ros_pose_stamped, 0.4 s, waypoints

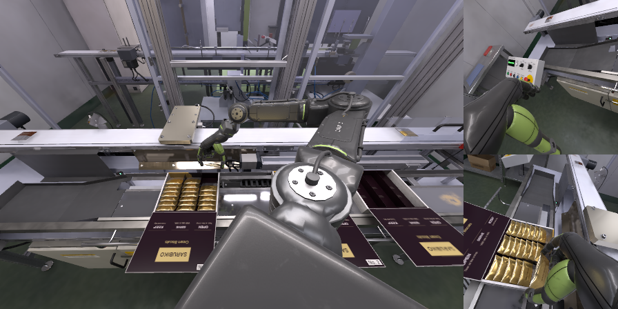R 354 -351 170, -21 30 -93, 92 39 -8, 45, tips 15 6 124, 15 88 125, 6 44 68, -10 41 61, -21 40 55. L 450 254 359, 0 0 -100, -100 0 0, 96, tips 15 12 123, 21 -106 124, 4 -106 125, -13 -107 122, -28 -104 102. Base. Head -56 45. Camera 69 -67 621, 39 -59 -71, -83 -56 0
right_pose: {position: {x: 0.3539, y: -0.3511, z: 0.1703}, orientation: {x: -0.550, y: -0.814, z: -0.067, w: 0.175}}
right_gripper: {position: 0.0448}
right_thumb: {thumb_x: 0.0151, thumb_y: 0.0059, thumb_z: 0.1244}
right_index: {index_x: 0.0149, index_y: 0.0875, index_z: 0.1251}
right_middle: {middle_x: 0.0062, middle_y: 0.0438, middle_z: 0.0681}
right_ring: {ring_x: -0.0098, ring_y: 0.0409, ring_z: 0.0608}
right_little: {little_x: -0.0211, little_y: 0.0402, little_z: 0.0548}
left_pose: {position: {x: 0.4503, y: 0.2541, z: 0.3593}, orientation: {x: 0.707, y: -0.707, z: 0.000, w: 0.002}}
left_gripper: {position: 0.0960}
left_thumb: {thumb_x: 0.0151, thumb_y: 0.0120, thumb_z: 0.1231}
left_index: {index_x: 0.0211, index_y: -0.1057, index_z: 0.1242}
left_middle: {middle_x: 0.0040, middle_y: -0.1062, middle_z: 0.1253}
left_ring: {ring_x: -0.0125, ring_y: -0.1069, ring_z: 0.1215}
left_little: {little_x: -0.0281, little_y: -0.1044, little_z: 0.1022}
base: {forward: 0.0000, left: 0.0000, turn_left: 0.000}
head: {pan: -0.976, tilt: 0.785}

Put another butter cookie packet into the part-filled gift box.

right_pose: {position: {x: 0.3530, y: -0.3513, z: 0.1705}, orientation: {x: -0.550, y: -0.814, z: -0.068, w: 0.175}}
right_gripper: {position: 0.0303}
right_thumb: {thumb_x: 0.0149, thumb_y: 0.0099, thumb_z: 0.1245}
right_index: {index_x: 0.0143, index_y: 0.0837, index_z: 0.1253}
right_middle: {middle_x: 0.0062, middle_y: 0.0438, middle_z: 0.0680}
right_ring: {ring_x: -0.0099, ring_y: 0.0411, ring_z: 0.0611}
right_little: {little_x: -0.0206, little_y: 0.0402, little_z: 0.0546}
left_pose: {position: {x: 0.4492, y: 0.2538, z: 0.3598}, orientation: {x: 0.707, y: -0.707, z: 0.000, w: 0.001}}
base: {forward: 0.0135, left: 0.0090, turn_left: -0.001}
head: {pan: -0.973, tilt: 0.785}
